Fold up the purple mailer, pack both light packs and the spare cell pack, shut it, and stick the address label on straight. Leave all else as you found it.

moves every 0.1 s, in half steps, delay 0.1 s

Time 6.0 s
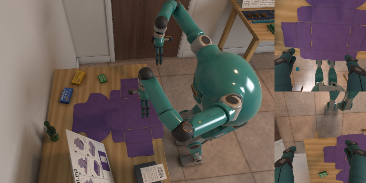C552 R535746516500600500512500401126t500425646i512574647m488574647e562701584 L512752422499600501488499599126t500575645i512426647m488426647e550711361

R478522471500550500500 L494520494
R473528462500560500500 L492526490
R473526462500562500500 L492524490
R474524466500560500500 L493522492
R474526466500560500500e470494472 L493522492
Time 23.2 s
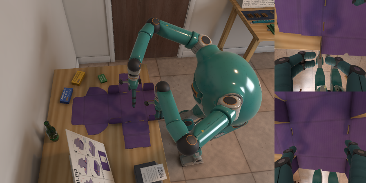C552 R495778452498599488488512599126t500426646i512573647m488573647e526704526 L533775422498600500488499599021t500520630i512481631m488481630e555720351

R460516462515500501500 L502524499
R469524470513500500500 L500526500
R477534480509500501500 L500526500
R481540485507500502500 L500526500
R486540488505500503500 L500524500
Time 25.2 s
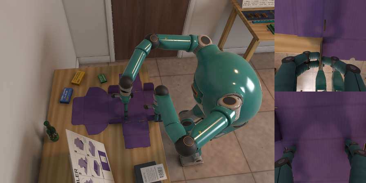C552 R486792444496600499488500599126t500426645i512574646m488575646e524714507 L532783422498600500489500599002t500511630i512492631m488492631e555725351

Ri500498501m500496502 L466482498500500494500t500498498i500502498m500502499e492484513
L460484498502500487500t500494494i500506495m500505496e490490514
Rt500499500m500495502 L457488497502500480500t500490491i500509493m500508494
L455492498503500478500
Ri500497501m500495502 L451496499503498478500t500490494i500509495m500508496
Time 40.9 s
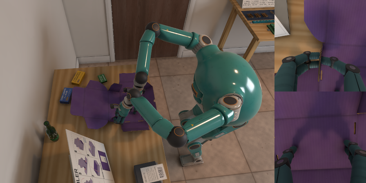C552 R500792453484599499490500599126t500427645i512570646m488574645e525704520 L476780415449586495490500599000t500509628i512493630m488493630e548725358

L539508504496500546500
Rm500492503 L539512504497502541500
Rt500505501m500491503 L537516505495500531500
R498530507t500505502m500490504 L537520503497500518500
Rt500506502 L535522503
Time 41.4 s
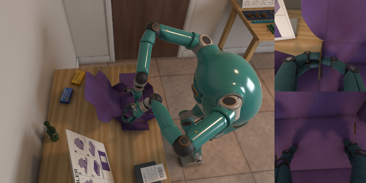C552 R500792453484599499490499599126t500427644i512570646m488574645e525704520 L484779417424564493491499600000t500509629i512494629m488493631e553729352

Rm500489504 L532524502498500494500
Rm500488504 L528524501499498485500t500492495i500504499m500508494
R499522509t500509501i500495500m500489502 L523526501501498483500
R499488515t500514501i500488500m500484501 L515530499500500487500
R498454520m500485501 L508530499499500485500
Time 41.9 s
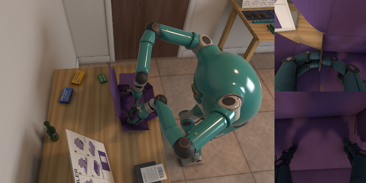C552 R500791454485599500490499599123t500429645i512567647m488571646e525704520 L492784418427569494491499600000t500509629i512494629m488493631e554731351

R498436513496498501500t500503502i500498501m500498501 L503528497500498468500
R501444510496496501500t500506501i500495501m500497501e514468525 L499524496501498458500e490478514
R501462510496490501500t500498500i500495500m500495500 L499520496502500468500
R502470508494484502500t500507498i500490499m500490499 L499518496
R507476508490476503500t500508499i500490499m500491499
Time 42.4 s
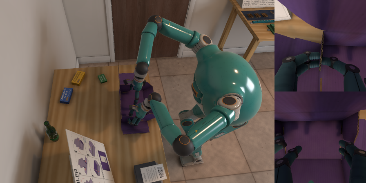C552 R500778458484599495483503599097t500441646i512554647m488555647e529696529 L493787418444583496491499600000t500508628i512493629m488493631e553728352

R509474510487468504500t500510499i500489499m500489499
R513478513485460505500t500507500i500488494m500488496
R515480514483452506500t500506500i500488489m500488491 Lt500493497i500504500m500509493
R517482513479444507500t500507498i500487485m500486485e520514574
R517484513477440507500t500508495i500489489m500488488e522520575
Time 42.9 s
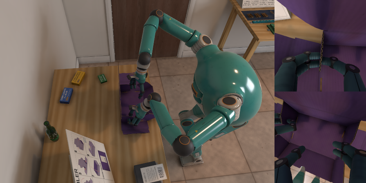C552 R504771460485595473445515582066t500453645i512535636m488536638e533698546 L493787418444583496491499600000t500508627i512493630m488493630e553728352

R517488513480444509500t500508492i500489495m500489493e519526565
R514492512482452508500t500509489i500491499m500490498e517524553
R513492508482456510500t500511488i500495499m500494499
R513492508483458512500t500510491i500496499m500495499
R514492510483460512500t500508496
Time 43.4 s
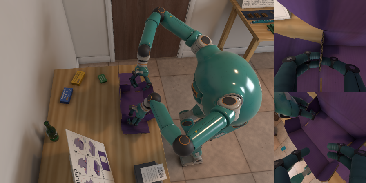C552 R509768463493587451414520546037t500469630i512523630m488523631e538704561 L493787418444583496491499600000t500508627i512493630m488493630e553728352

R512492511483462514500t500506499
R511492509483462518500t500505500
R513492508483464520500t500504500
R516494510483464520500
R513492508482466523500
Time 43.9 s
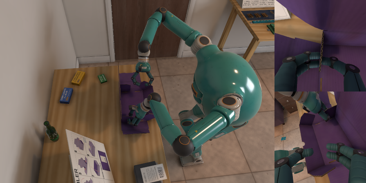C552 R512765465498579438402510515029t500476629i512522630m488522630e541710569 L493787418444583496491499600000t500508628i512493630m488493630e553728352

R513492508481468525500
R513492508481470525500
R513494508480472528500
R513494508478472530500
R516492510478474530500
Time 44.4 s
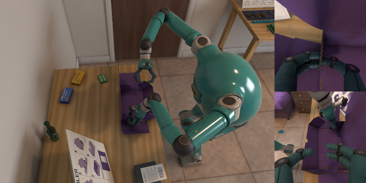C552 R516763468500566425402485487028t500477629i512522630m488522630e548715577 L493787418444583496491499600000t500508627i512493630m488493630e553728352

R514492510477476533500 Lt500494498m500510493
R513494508476476535500e530516526
R513494508476476535500
R513492508475478533500
R513492508475478533500
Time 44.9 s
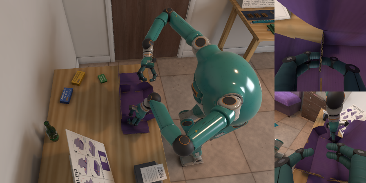C552 R520760470501548412416452473028t500477629i512522630m488522630e556720585 L493787418444583496491499600000t500509628i512493630m488493630e553728352

R513492508476478535500
R513494508474476536500e518556515 Le498506501
R513494508474476536500e517574513
R511504507477480533500e516582510
R501540504487488519500e508588498
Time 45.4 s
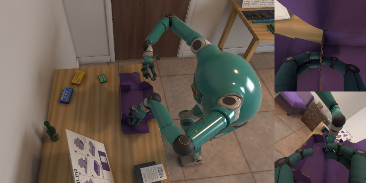C552 R525757472507527404443422473028t500477629i512522630m488522630e561733590 L493787418445583496491499600000t500509628i512494630m488493630e553728352

R494570500496496506500e506590492
R491550499e504556492
hold
hold
R497502499
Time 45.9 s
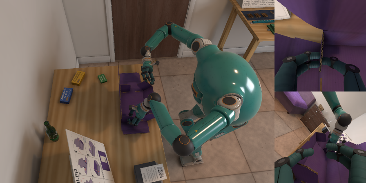C552 R524767473509524403448418475028t500477629i512522630m488522630e563750589 L493787418445583496491499600000t500509628i512494630m488493630e553728352

R484508495501500497500e490518489 L499518496
R468512492502500493500e481534479 L499520496
R462508493502502487500e479524480
R461502496501504483500e477508482 L498520494
R458498495501506477500
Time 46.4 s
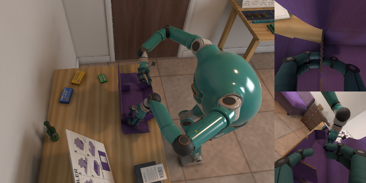C552 R518769472510524404442423474028t500477629i512522630m488522630e560754586 L493788418445583496491499600000t500509628i512494630m488493629e553728352

R456500495503508472500
R454504496504508467500e476510478
R453508496503508463500e477516476
R451512497504510461500e475510475
R453520496505512456500e479514475
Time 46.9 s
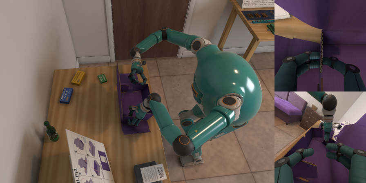C552 R506769471510524403420445478028t500477629i512522630m488522630e553755580 L493788418445583496491499600000t500509628i512493630m488493629e553728352

R461524498505510458500e484522478
R470524499505510463500t500501501e488516483
R475526500503510463500e492508488 Lt500494498i500505498
R477526501502510466500e494512487 Lt500495498i500504498m500507496
R481526500502506474500e494516487 Lt500498500i500501500m500502499
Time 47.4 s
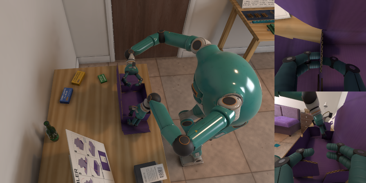C552 R497774470510524404402483486027t500477630i512522630m488522630e548758574 L493788418445583496491499600000t500509628i512493630m488494629e553728352

R485524499501504485500 Lt500501500i500499500m500499500
R491520499500502494500 Lt500502500i500498500m500498500
R499516496t500499500 L499504498t500503500i500496500m500496500
L504466499t500504500i500495500m500495500
L510428499t500513501i500487500m500487501
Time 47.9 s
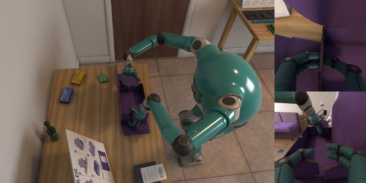C552 R495775470510524404401492487027t500478630i512522630m488522630e547759573 L494786418446584495491500600005t500512628i512490630m488490629e553727352

Rt500499500 L512414492499504498500t500510501
L510418480497508497500t500508502i500491501m500491502
L510432459496514495500t500503501
Rt500499500 L508448441496520493500
L509464425495524491500i500499500
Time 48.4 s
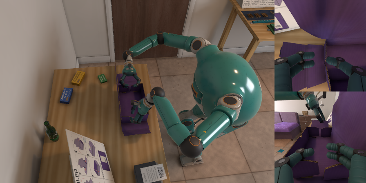C552 R495775470510525404401491487028t500477629i512522630m488522630e547759573 L497767409448585498501503600028t500523630i512479631m488479631e562717344

Rm500499500 L511476417496526493500e575476446
Rt500499500 L511488406494528496500
L512498400494530496500
L511514406496530495500
L508526415497530497500
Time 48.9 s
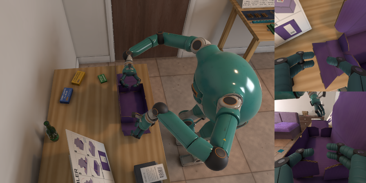C552 R495775470510525404401491487028t500477629i512522630m488522631e547759572 L501764384453588507527507596028t500523630i512478631m488479631e584714331

L508540426497528499500
L507554437497526499500
L505570450498520501500
Rt500499501 L503576470498512501500
L501572491
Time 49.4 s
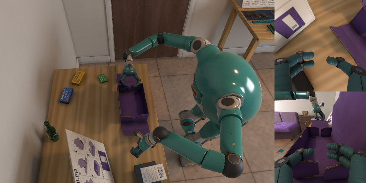C552 R495775470510525404401491487028t500477629i512522630m488522631e547759572 L503780369456589514546509588028t500523630i512478631m488479631e594716326

L498558507500502500500
L499532509
L499510503
Rm500498500
hold
R502516499t500504500i500496500m500495500 L501502502
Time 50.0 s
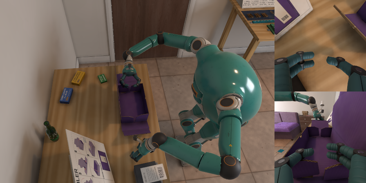C552 R495775470510525404401491487029t500477630i512522630m488522631e547759572 L503788370456588515547509588028t500523630i512478631m488479631e592719326

R500516500t500504498i500497499m500497499 L506504513497496499500
R496514499t500511495i500492497m500491496 L511502526497490499500
Rt500516491i500487494m500486493 L505480541509492501500e495488504
Rt500515492i500488494m500487494 L496458547521498501500
Rt500509496i500492497m500491497 L493456557534496500500
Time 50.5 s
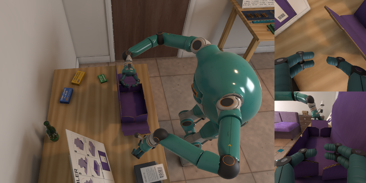C552 R494776470510525404401490487006t500490624i512512626m488513627e546759572 L504785377455588516543505590028t500523630i512478631m488479631e591717327

Rt500501502i500498501m500497501 L492464566541492495500
Rt500495505i500503504m500502503 L490466573544492494500
Rt500493505i500505504m500504503 L490464573542492495500
Rt500493504i500506503m500504502 L489464564540490493500
Rt500494503i500505502m500504502 L487468557537490492500
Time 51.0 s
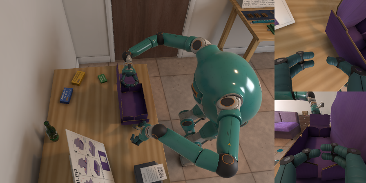C552 R494776470510524404401490487002t500491625i512510628m488510628e546760572 L502775394456579542537473589028t500523630i512478631m488479631e589718328

Rt500495502i500504501m500503501 L485474551535490491500
Ri500503501m500503501 L486484549530490490500
Rt500497501 L484496547526488489500
Ri500502501 L481510546522484489500
Rt500498501m500501501 L482524542515482487500e464508514
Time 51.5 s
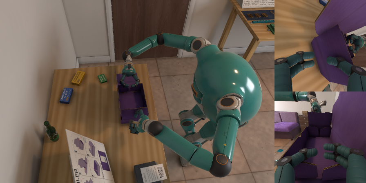C552 R494776470510525404401491487014t500485628i512515630m488516630e546759572 L498769410456566561523443579028t500523630i512478631m488479631e582722330

Rt500498501 L483534539506480485500
Rt500498501 L484540535494478487500
L486544530482478489500t500501499i500499500m500498500
L488546521467478490500t500502501
L485552511457480491500t500504504i500498500m500497500
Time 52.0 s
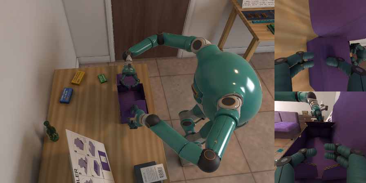C552 R494775470510525404401491487016t500484629i512516630m488517630e546759572 L495776418453571553503441581027t500522626i512478631m488478631e573722335

L485546505452480495500t500503504
L487536500448482500500t500502503i500497500m500498500
L489528499446486503500i500498500e436490567
L489526499448492502500e439488572
L494526500453496498500t500498500
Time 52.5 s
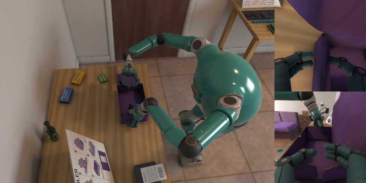C552 R494776470510525404401491487016t500483629i512516630m488517630e546759572 L492786420450586511487480597037t500529631i512475631m488475631e556721350

L498526501461498496500t500497499
L497522499470500497500t500497499
L499514498478500497500t500498499
L499508498489500497500t500495498i500503499m500503499
Lt500490495i500507497m500507497
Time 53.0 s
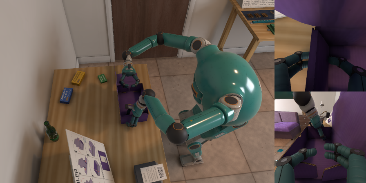C552 R494776470510525404401490487016t500483629i512516630m488517630e546759572 L491792419452586482485512598036t500527630i512475631m488475631e546720364

L500504494t500486493i500512495m500512495
Lt500485492i500511495m500511495
L499500492503500501500t500487493i500509496m500509496
L500500494509500501500t500488494i500508497
L501502496513500502500t500487495i500511497m500509498
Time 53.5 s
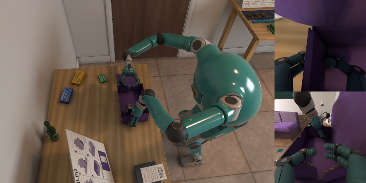C552 R494776470510525404401490487016t500483629i512516630m488517630e546759572 L491793418452586481485513598016t500517626i512484627m488485626e546721363

L500502494518500503500t500488495i500511497m500510498
L500500494520500502500t500488495i500512497m500511497
L500502494520502502500t500488494i500513495m500512495
L499504496520504504500t500488494i500513495m500513495
L497504499520502504500t500487493m500514494
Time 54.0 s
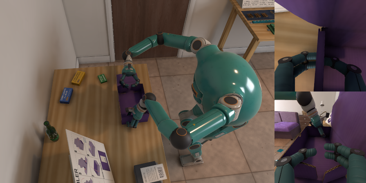C552 R494776470510525404401490487016t500483629i512516630m488517630e546759572 L491792417451587493484499599005t500511626i512489628m488488628e550722357

L497506499518500503500t500487492i500513494
L498506501513500502500t500486491
L498506501509500501500
hold
hold
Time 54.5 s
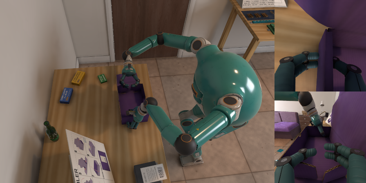C552 R494776470510525404401490487016t500483629i512516630m488517630e546759572 L491792417449586504485487598005t500511628i512490628m488489629e554723351

L500512500485498499500t500487491i500510495m500512494
L503518497469498495500t500490494i500508497m500510496
L503522497471498495500t500493496i500505498m500506498e471494541
L503526497482498495500t500496498i500503499m500503499
L503530497t500498500i500501500m500501500
